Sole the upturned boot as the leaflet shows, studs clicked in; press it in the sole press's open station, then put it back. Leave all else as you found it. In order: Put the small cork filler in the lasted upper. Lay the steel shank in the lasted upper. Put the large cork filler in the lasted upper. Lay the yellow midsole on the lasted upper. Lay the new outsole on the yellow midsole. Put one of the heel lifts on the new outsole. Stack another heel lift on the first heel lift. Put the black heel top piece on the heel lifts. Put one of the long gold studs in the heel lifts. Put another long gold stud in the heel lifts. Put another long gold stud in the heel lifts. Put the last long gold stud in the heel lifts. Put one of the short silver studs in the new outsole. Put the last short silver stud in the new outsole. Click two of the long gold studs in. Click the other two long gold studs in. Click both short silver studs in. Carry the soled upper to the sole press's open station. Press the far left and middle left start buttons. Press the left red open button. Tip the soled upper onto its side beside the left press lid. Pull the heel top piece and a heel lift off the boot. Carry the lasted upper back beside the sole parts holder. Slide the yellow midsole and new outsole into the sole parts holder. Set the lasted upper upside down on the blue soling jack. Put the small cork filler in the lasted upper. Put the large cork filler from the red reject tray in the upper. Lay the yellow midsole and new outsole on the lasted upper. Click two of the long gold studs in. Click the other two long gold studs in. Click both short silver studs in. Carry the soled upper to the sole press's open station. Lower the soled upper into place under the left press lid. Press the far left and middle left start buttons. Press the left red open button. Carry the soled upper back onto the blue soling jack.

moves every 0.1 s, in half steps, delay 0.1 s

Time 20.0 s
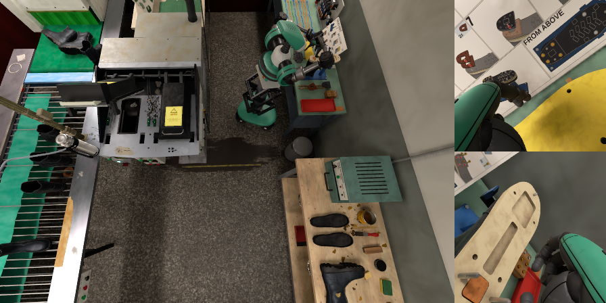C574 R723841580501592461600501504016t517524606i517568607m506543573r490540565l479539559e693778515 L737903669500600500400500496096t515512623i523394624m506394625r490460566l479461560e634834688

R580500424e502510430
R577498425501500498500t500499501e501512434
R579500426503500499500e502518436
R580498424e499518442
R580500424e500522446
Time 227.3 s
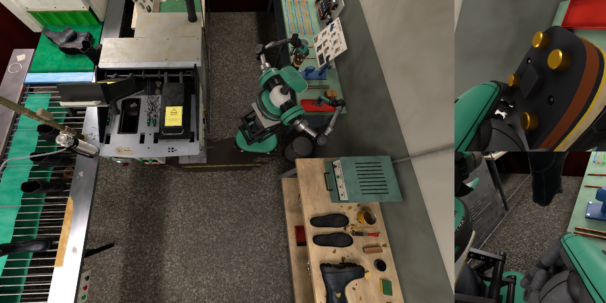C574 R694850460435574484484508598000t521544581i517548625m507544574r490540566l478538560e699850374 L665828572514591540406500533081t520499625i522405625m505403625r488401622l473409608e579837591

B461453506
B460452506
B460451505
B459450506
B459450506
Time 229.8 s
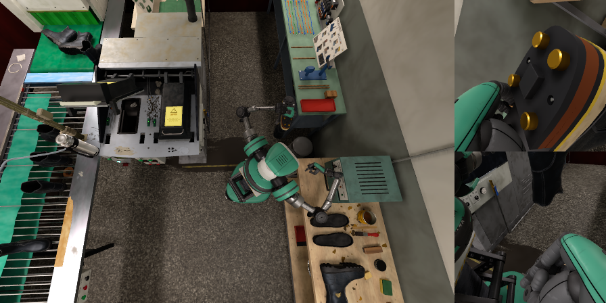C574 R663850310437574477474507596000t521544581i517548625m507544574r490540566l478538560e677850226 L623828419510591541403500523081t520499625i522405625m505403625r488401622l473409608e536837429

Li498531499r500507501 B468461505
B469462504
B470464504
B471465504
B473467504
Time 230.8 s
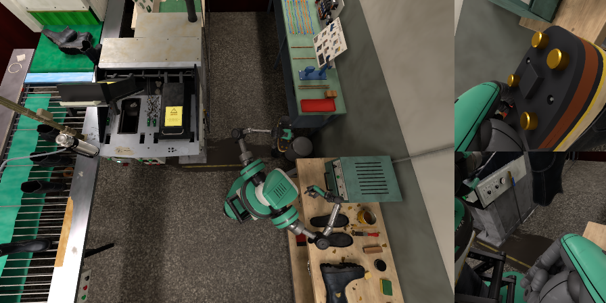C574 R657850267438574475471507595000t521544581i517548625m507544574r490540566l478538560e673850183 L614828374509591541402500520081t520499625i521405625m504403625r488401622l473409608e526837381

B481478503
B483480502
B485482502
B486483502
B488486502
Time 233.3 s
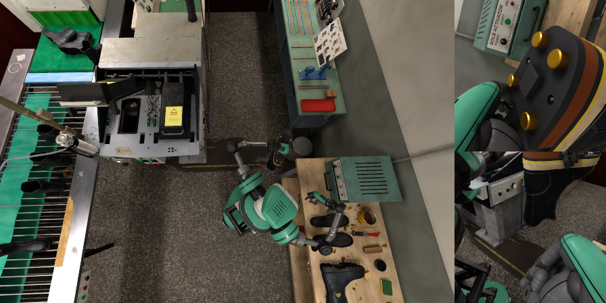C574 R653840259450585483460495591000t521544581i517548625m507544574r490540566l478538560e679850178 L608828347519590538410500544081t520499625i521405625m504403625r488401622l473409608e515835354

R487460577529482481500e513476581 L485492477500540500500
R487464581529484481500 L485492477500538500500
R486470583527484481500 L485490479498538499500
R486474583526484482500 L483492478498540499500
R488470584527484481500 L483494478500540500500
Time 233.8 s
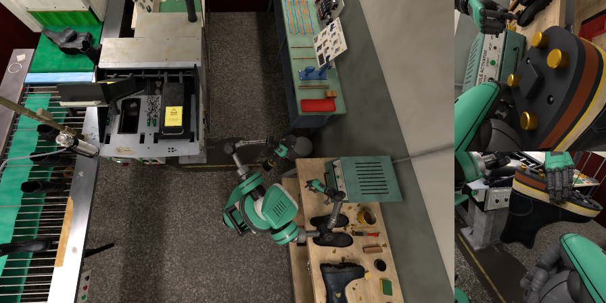C574 R650831281466594497444483581000t521544581i517548625m507544574r490540566l478538560e682845200 L605828342530591529431500572081t520499625i521405625m504403625r488401622l473409608e510833351

R487460581527486481500 L485492477500538500500
R485450576526486478500 L485492477500538500500
R485440569526488478500 L485492477500540500500
R486436563526488478500e481444553 L485492479500540500500
R486444551522492483500 L485492479500540500500e519510512
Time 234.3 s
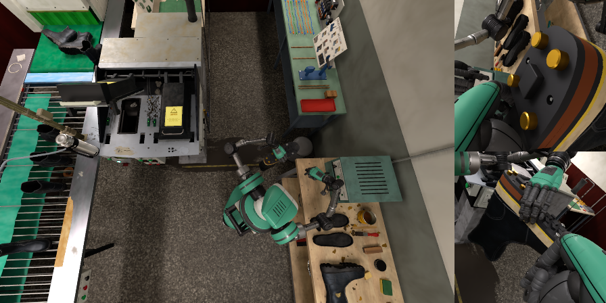C574 R647820303482597515430477568000t521544581i517548625m507544574r490540566l478538560e679836220 L602829337539591517460500592081t520499625i521405625m504403625r488401622l473409608e512835353

R490456537516494487500 L487492480500538500500e527508513
R493472517510496491500 L487492478500538500500t497444488m501517499r500506500
L485494477500538500500t500444488m500516499
L487492480500540500500
L488492480500540500500r500508501e537510515
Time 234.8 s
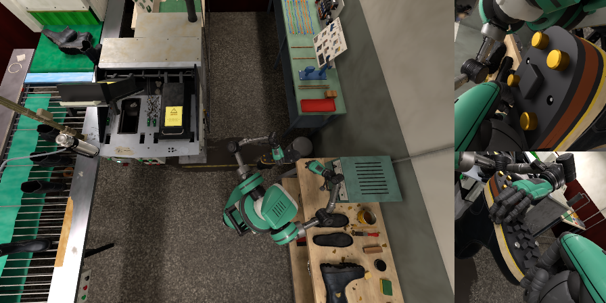C574 R645811312491596525424477561000t521544581i517548625m507544574r490540566l478538560e675827226 L599829331543590503494500600081t520499625i521405625m505403625r488401622l473409608e519837356

L489492478500538500500e533510513
L487492480500536500500e536512512
L488492482499530502500
L490492487499524502500
L495492491
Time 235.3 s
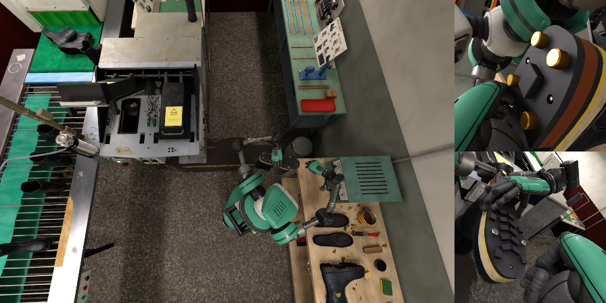C574 R645811312491596525424477561000t521544581i517548625m507544574r490540566l478538560e676827226 L597830327541590489527500596081t521499625i521405625m504403625r488402622l473409608e527840359

L497490497500504500500
hold
hold
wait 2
L496490494
R498496495 Lt498444488
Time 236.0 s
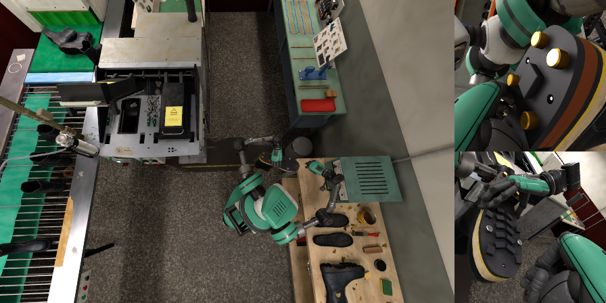C574 R645811312491596525424477561000t521544581i517548625m507544574r490540566l478538560e676828226 L597830326540591486532500595081t521499625i521405625m504403625r488402622l473409608e529841359

hold
hold
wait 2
B499501500
B498503501
B496506502
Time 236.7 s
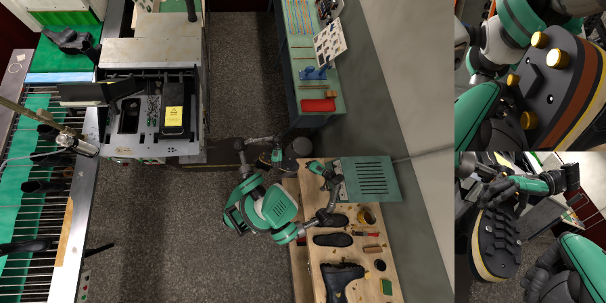C574 R645811311491596525424477561000t521544581i517548625m507544574r490540566l478538560e675827226 L597830326540591486532500595081t521499625i521405625m504403625r488402622l473409608e529841359

B494509503
B492511504
B490513505
B488516505
B487518506
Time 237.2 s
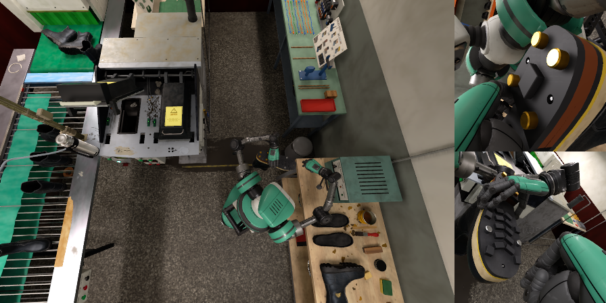C574 R639811314491596525424477560000t521544581i517548625m507544574r490540566l478538560e670827229 L590830328540591487531500595081t521499625i521405625m504403625r488402622l473409608e522841361

Lt497444488 B485521507
B483523508
L494490498 B482525508
B481527509
B479529510
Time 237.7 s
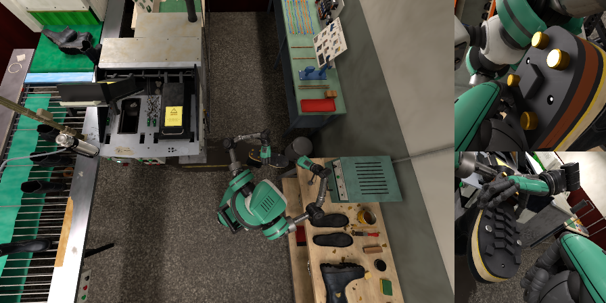C574 R624811320490596525422477559000t521544581i517548625m507544574r490540566l478538560e658827236 L575830333541591488529500596081t520499625i521405625m504403625r488402622l473409608e506841364

B477531510
B475533511
B474535511
B473536512
B472538513
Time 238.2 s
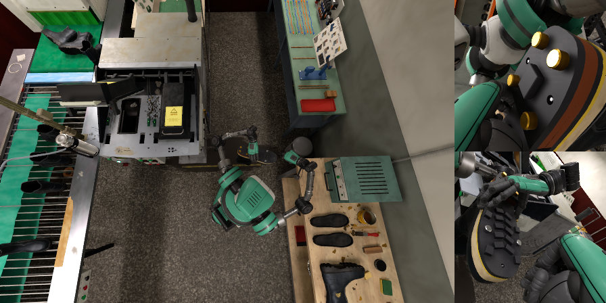C574 R602811329489596525420477556000t521544581i517548625m507544574r490540566l478538560e638827246 L552830340541591489525500597081t520499625i521405625m504403625r488401622l473409608e482841368

B471540514
B470541514
B469542514
B467543514
B467545515
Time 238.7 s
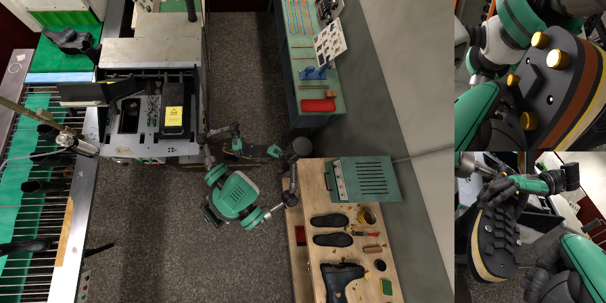C574 R573811339488596524418477552000t521544581i517548625m507544574r490540566l478538560e613827258 L523830347542591491520500598081t520499625i521405625m504403625r488401622l473409608e452841372

B466546515
B466547516
B465547516
B465547516
B464548516
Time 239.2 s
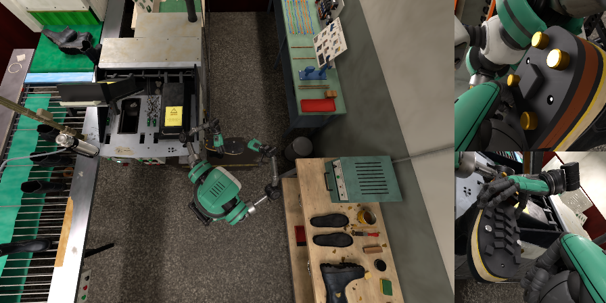C574 R539811349487596523415477547000t521544581i517548625m507544574r490540566l478538560e584827270 L488830354542591493515500599081t520499625i521405625m504403625r488401622l473409608e416841375

B464549516
B463549517
B463549517
B464549517
B464549516
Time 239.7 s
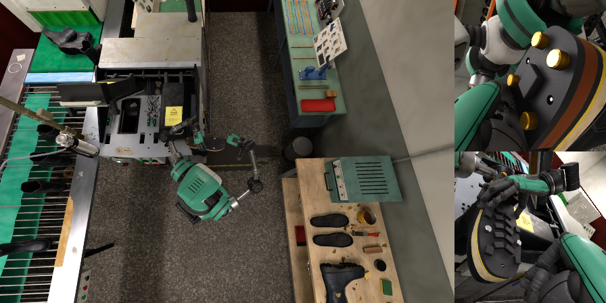C574 R502811357486596523412477542000t521544581i517548625m507544574r490540566l478538560e552827281 L452830359542591496509500600081t520499625i521405625m504403625r488401622l473409608e378841376

B464548516
B464548516
B465547516
B466547515
B466546515
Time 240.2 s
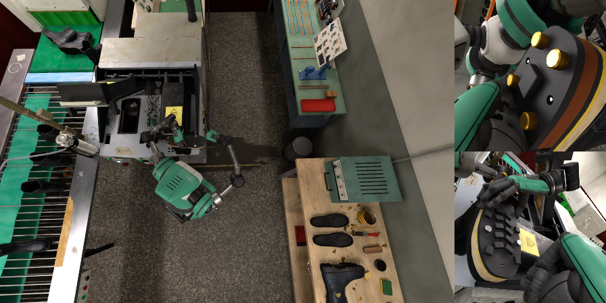C574 R465811362484596522410477537000t521544581i517548625m507544574r490540566l478538560e520827290 L415830362542591498503500600081t520499625i521405625m504403625r488401622l473409608e341841374

B467545515
B467544515
B468543515
B469542514
B470540513
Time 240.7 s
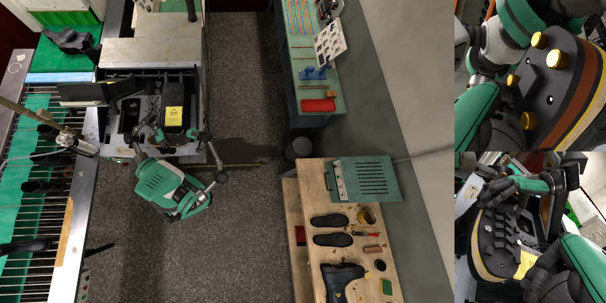C574 R431811366483596521408477532000t521544581i517548625m507544574r490540566l478538560e489827296 L381830363542591501498500600081t520499625i521405625m504403625r488401622l473409608e306841371

B471538513
B473537513
B474536512
B475534511
B476532511
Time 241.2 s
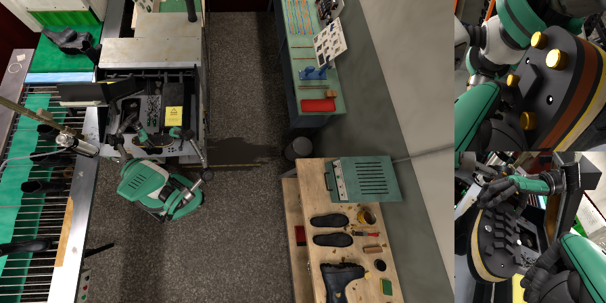C574 R402811367482596520407477528000t521544581i517548625m507544574r490540566l478538560e463827300 L352830362542591503493500600081t520499625i521405625m504403625r488401622l473409608e277841367

B478530510
B480528509
B481525508
B483523508
B484522507
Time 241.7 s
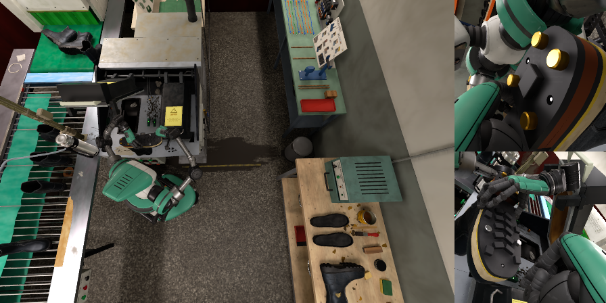C574 R379811368482596519406477524000t521544581i517548625m507544574r490540566l478538560e443827303 L329830360542590504490500599081t520499625i521405625m504403625r488401622l473409608e254841363

B486520507
B488517506
B490514505
B491512504
B493509503
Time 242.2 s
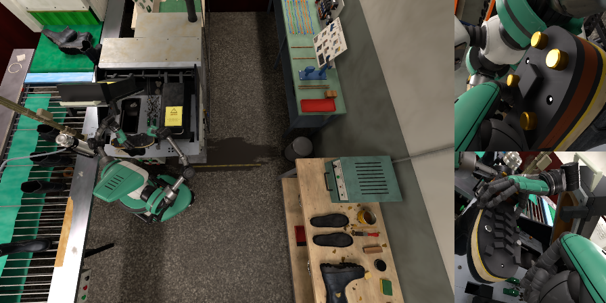C574 R364811367481596519405477522000t521544581i517548625m507544574r490540566l478538560e429827304 L314830359542590505487500599081t520499625i521405625m504403625r488401622l473409608e238841359

B495507502
B497504501
hold
hold
hold
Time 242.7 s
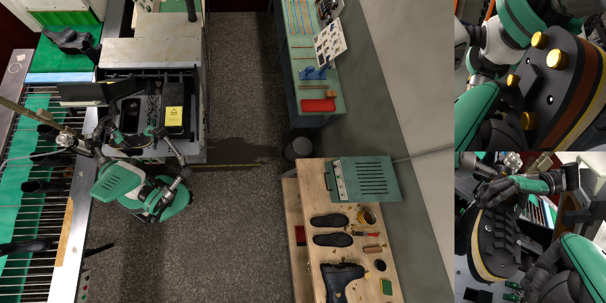C574 R360811367481596519405477521000t521544581i517548625m507544574r490540566l478538560e426827304 L311830358542590505487500599081t520499625i521405625m504403625r488401622l473409608e236841359

L489494500500490500500
L475500503502480501500
L463506507502470501500
L460508508502464501500
L460508510502462501500
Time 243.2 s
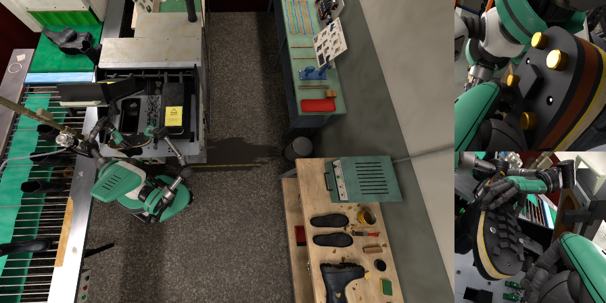C574 R361811367481596519405477521000t521544581i517548625m507544574r490540566l478538560e426827304 L308832360541591511475500597081t519499625i521405625m504403625r488401622l473409608e228838351

L460510508502462501500t500444488r500507501
L460510508502462501500
L458510507502462501500
L458508509502462501500
L460510510502462501500
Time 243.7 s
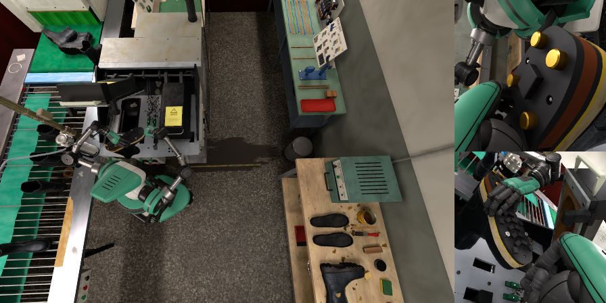C574 R361811367481596519405477521000t521544581i517548625m507544574r490540566l478538560e426828304 L298837363535591525444499583081t520499625i521405625m504403625r488401622l473409608e214824323

L461510510501462503500
L462508509501462503500
L462508509502462501500e495500436
L462508509504462501500e494514444
L461508512502462501500e496520455
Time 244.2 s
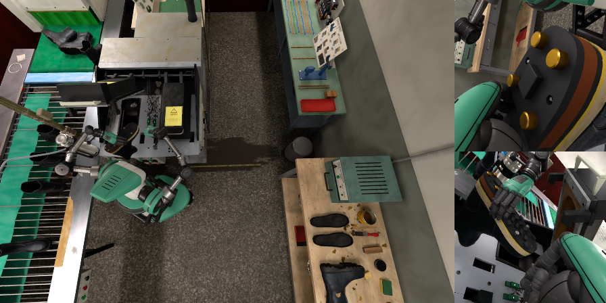C574 R361811367481596519405477521000t521544581i517548625m507544574r490540566l478538560e426828304 L286843368523590537417498556081t520499625i521405625m504403625r488401622l473409608e212821301

L464506516502462501500e496522462
L466504521501462503500e496520473
L469500524501462503500e498518484
L471496529502464501500
L474492533500466500500
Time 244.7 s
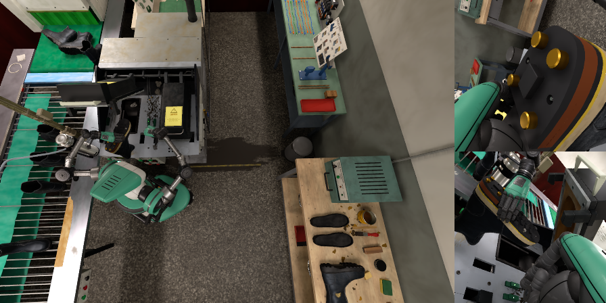C574 R361811367481596519405477521000t521544581i517548625m507544574r490540566l478538560e426827304 L278847373509590542404497528081t520499625i521405625m504403625r488401622l473409608e211825295

L479490531500470500500
L487488523502478501500
L494488510502488501500
hold
hold
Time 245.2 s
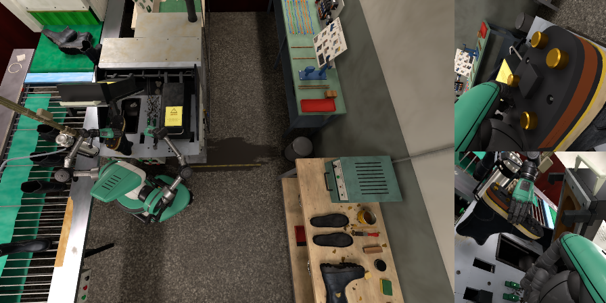C574 R361811367481596519405477521000t521544581i517548625m507544574r490540566l478538560e426828304 L272847381499590543400497506081t521499625i521405625m504403625r488402622l473409608e212823294

hold
hold
hold
L491492522503494499500
L482494551506488500500
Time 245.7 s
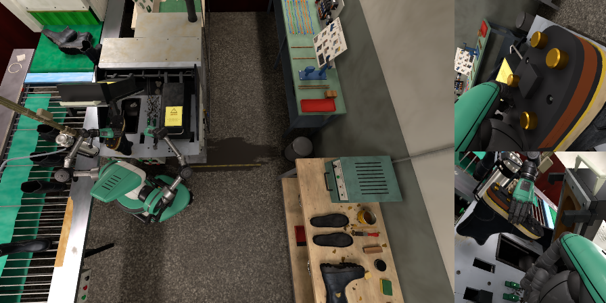C574 R361811367481596519405477521000t521544581i517548625m507544574r490540566l478538560e426828304 L272847381499590543400497506081t521499625i521405625m504403625r488402622l473409608e212823294

L475496574506484500500
L473496580509484499500
L473496584509484499500
L476494583509486499500
L480492576509490499500
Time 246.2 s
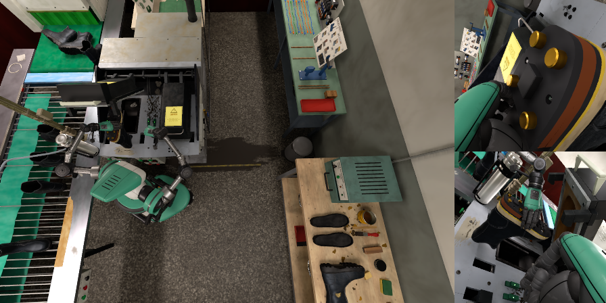C574 R361811367481596519405477521000t521544581i517548625m507544574r490540566l478538560e426828304 L266849400494588547400497493081t521499625i521405625m504403625r488402622l473409608e212822304

L484492567508492501500
L488490562506494500500
L492488559506496500500
L492488557506498500500
L494488558506498500500
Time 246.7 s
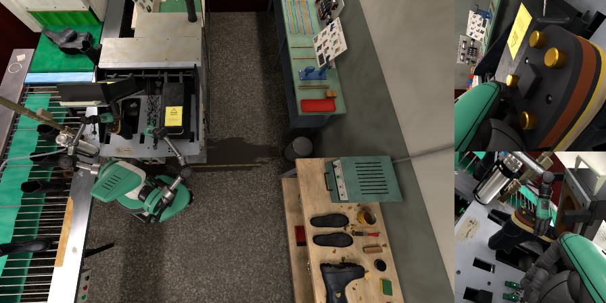C574 R361811367481596519405477521000t521544581i517548625m507544574r490540566l478538560e426828304 L261850419491586551401498486081t521499625i521405625m504403625r488402622l473409608e213824318

L494488558506500500500
L494488558
L493492555506500502500
L495498552
L497512535502500501500
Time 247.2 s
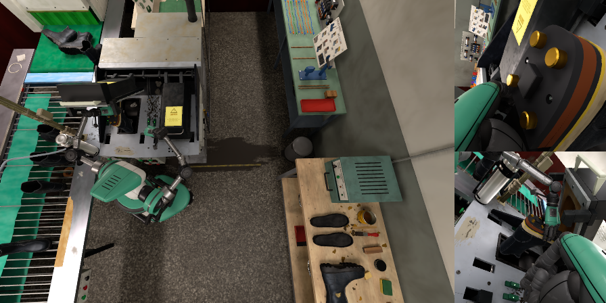C574 R361811367481596519405477522000t521544581i517548625m507544574r490540566l478538560e426828304 L258850436490584554401497486081t521499625i521405625m504403625r488402622l473409608e217829333

L499526519498502499500t497444488
L499534508498502499500
L498536506496502499500
L497542507496504499500
L497550507496506500500
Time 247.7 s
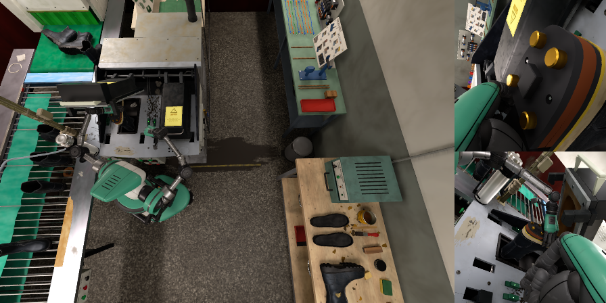C574 R361811367481596519405477521000t521544581i517548625m507544574r490540566l478538560e426828304 L257860443491585552401497487081t521499625i521405625m504403625r488402622l473409608e220833339

L498556510496506500500
L496558511494506500500
L496560511494506498500
L496560509494506500500
L497560507496506500500
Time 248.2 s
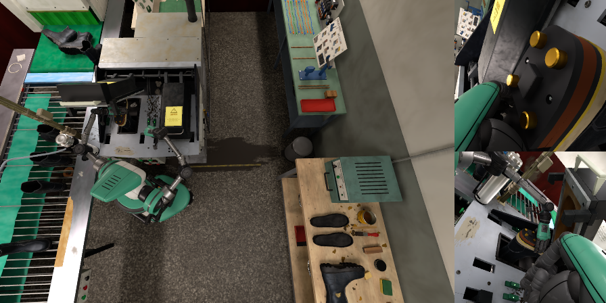C574 R361811367481596519405477521000t521544581i517548625m507544574r490540566l478538560e426828304 L256877447494588548400498492081t521499625i521405625m504403625r488402622l473409608e222837344

L498558506496506500500
L497556503498506499500
L497550501498506499500
L497548497500504500500
L498542495500504500500
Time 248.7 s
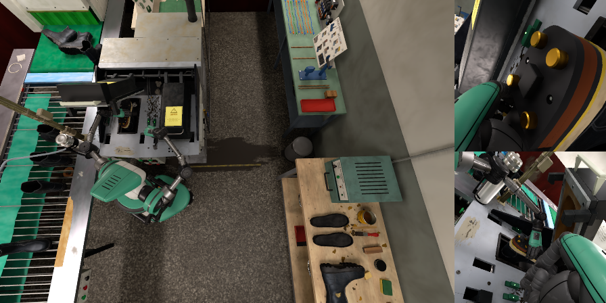C574 R361811367481596519405477521000t521544581i517548625m507544574r490540566l478538560e426828304 L255895450497589545400498498081t521499625i521405625m504403625r488402622l473409608e227844349

L498532495
L500522496
L502518494
L502524494t497457495i500523501m500512500r500505500
L501514496t498485500i500508501m500504500r500502500l500499500
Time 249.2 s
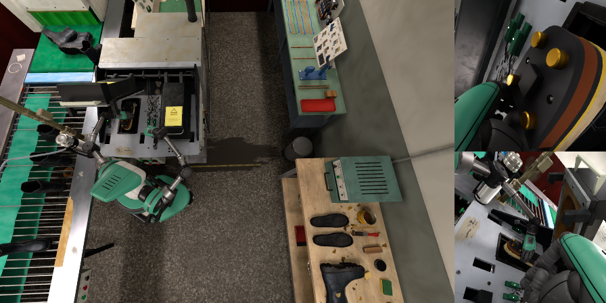C574 R361811367481596519405477521000t521544581i517548625m507544574r490540566l478538560e426828304 L255907451498589545400498500081t521499625i521405625m504403625r488402622l473409608e228848351

Lt501500500i500499500m500499500r500499500
Lt501501500i500499500m500499500
L501508498t501501500i500499500m500498500r500498500l500498499
Lt501501500i500498500m500497500r500497500l500497499
Lt500505500i500495500m500494500r500494500l500494497
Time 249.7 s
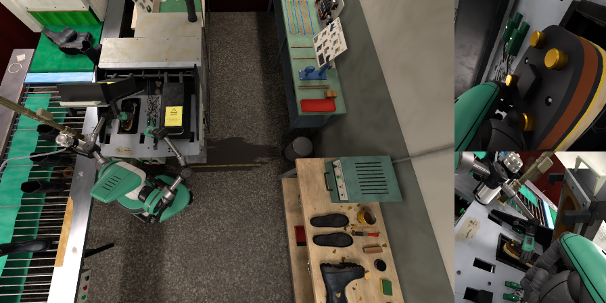C574 R361811367481596519405477521000t521544581i517548625m507544574r490540566l478538560e426828304 L255908451498589545400498499087t520503624i521403625m504401625r488400622l473408608e229848351

Lt497510499i500491499m500494500l499489495
Lt495511498i501492499l500492496
Lt495507497i501495498m500498500r500499500l499493496
Lt496503498i501499499
Lt498499500i501502500
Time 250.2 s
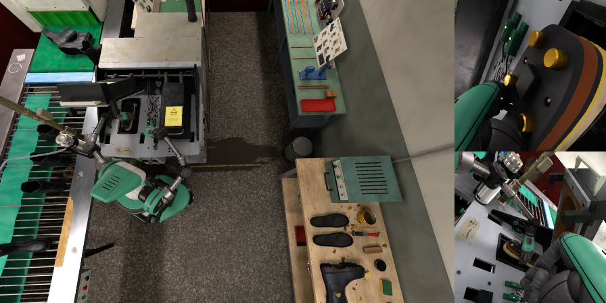C574 R361811367481596519405477521000t521544581i517548625m507544574r490540566l478538560e426828304 L255908450498589545400498500096t516515622i521391623m504394625r488394622l472397603e229848351

Lt500497501i501501500
Lt501497502
Li500499499l499496498
Lt501498501i500499499
hold
